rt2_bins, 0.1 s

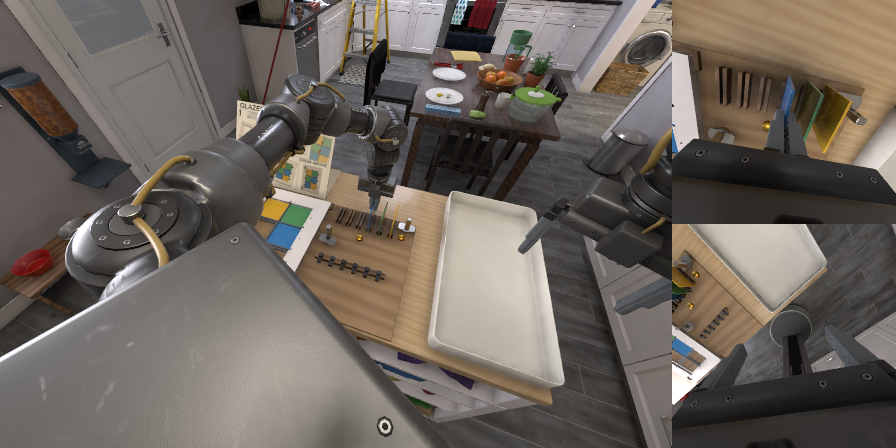R 457 -25 1305, 0 0 -100, 0 -100 0, 110. L 599 422 990, 0 0 -100, 47 -88 0, 3. Base. Head 48 50. Camera 102 58 1614, 43 48 -77, 74 -67 0

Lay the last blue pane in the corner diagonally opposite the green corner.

0 128 128 128 128 128 128 0 128 128 130 128 128 128 255 128 128 128 128 128
